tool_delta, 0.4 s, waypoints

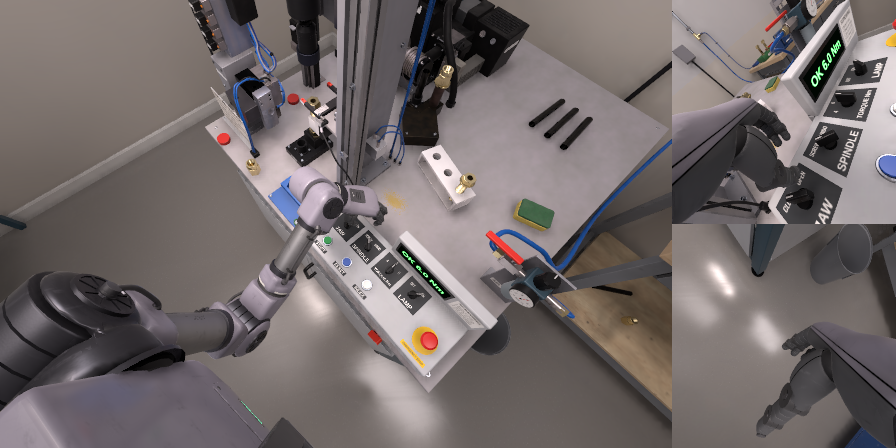R 221 1046 -438, -28 71 -64, 51 68 53, 96, tips 15 -12 123, 26 106 124, 5 106 125, -16 106 122, -40 102 103. L 79 683 281, 14 99 1, -99 14 -9, 40, tips 15 -20 124, 23 -74 125, 5 -74 125, -11 -40 66, -27 -38 59. Base. Head 40 68. Camera 1635, 0 93 37, 100 0 0

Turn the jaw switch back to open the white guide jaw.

R500500500t500500500i500500500m500500500r500500500l500500500 L502507518499500499501t500500500i500500500m500500500r500500500l500500500 B500500500 E499500
